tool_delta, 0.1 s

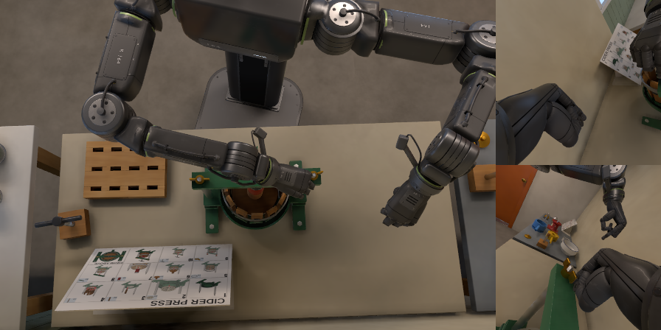R 132 988 172, 34 94 -1, 90 -33 -29, 0, tips 18 37 68, 14 45 106, 5 37 62, -8 34 56, -19 32 50. L 293 906 93, -5 100 -8, 55 10 83, 0, tips 18 -37 67, 15 -40 105, 5 -37 62, -8 -34 55, -19 -32 50. Base. Camera 2048, 0 98 21, 100 0 0

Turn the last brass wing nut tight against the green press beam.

R512496499500500500500t500500500i501492497m500500500r500500500l501501501 L501500499500500500500t500500500i500500500m500500500r500500500l500500500 B500500500
